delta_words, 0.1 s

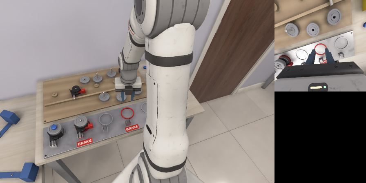R -7 617 481, 0 100 -1, 99 1 12, 33. Base. Camera 1594, 5 76 65, 100 -6 0

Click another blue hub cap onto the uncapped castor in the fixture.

R right 49 down 7 away 26 tipaway 0 B500500500
